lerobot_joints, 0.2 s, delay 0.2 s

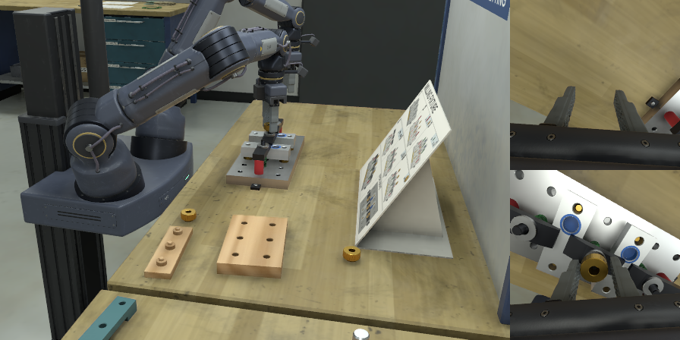R joints -22 65 55 76 -57 86 48, 382 170 108, 0 0 -100, 57 -82 0, 38. L joints -15 29 -77 88 18 68 -31, 362 518 132, 0 0 -100, 50 -87 0, 49. Torso joints 449. Base. Camera 695 -1230 559, -23 90 -38, 97 25 1
{"right_j1.pos": -22.4, "right_j2.pos": 65.0, "right_j3.pos": 54.8, "right_j4.pos": 76.2, "right_j5.pos": -56.7, "right_j6.pos": 85.8, "right_j7.pos": 48.4, "right_grip.pos": 35, "left_j1.pos": -14.8, "left_j2.pos": 28.9, "left_j3.pos": -77.3, "left_j4.pos": 87.6, "left_j5.pos": 18.4, "left_j6.pos": 68.2, "left_j7.pos": -30.7, "left_grip.pos": 45, "t1.pos": 448.9, "forward.pos": 0.0, "left.pos": 0.0, "turn_left.pos": 0.0}

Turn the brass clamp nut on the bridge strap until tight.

{"right_j1.pos": -19.9, "right_j2.pos": 68.8, "right_j3.pos": 62.0, "right_j4.pos": 76.0, "right_j5.pos": -62.4, "right_j6.pos": 90.3, "right_j7.pos": -0.6, "right_grip.pos": 35, "left_j1.pos": -14.9, "left_j2.pos": 28.9, "left_j3.pos": -77.4, "left_j4.pos": 87.5, "left_j5.pos": 18.3, "left_j6.pos": 68.4, "left_j7.pos": -30.6, "left_grip.pos": 45, "t1.pos": 447.9, "forward.pos": 0.0, "left.pos": 0.0, "turn_left.pos": 0.0}
